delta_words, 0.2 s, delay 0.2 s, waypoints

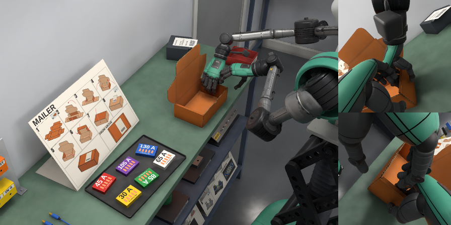R 198 1126 1477, -3 100 2, -48 0 -87, 18, tips 15 37 122, 20 70 124, 4 69 124, -13 69 122, -27 70 109. L 253 1069 1444, -38 92 9, 85 39 -34, 50, tips 15 -13 124, 21 -80 125, 5 -77 125, -13 -80 121, -28 -83 109. Base. Camera 2043, 0 65 76, 100 1 0

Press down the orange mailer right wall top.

R right 2 up 46 away 5 tipnear 1 tipleft 1 open 15t500487501i501502501m500502500r500502500l500502500 L left 47 up 15 near 86 tipnear 2 cw 16 tipright 1 open 4t500500500i500500500m499494500l500500500 B500500500
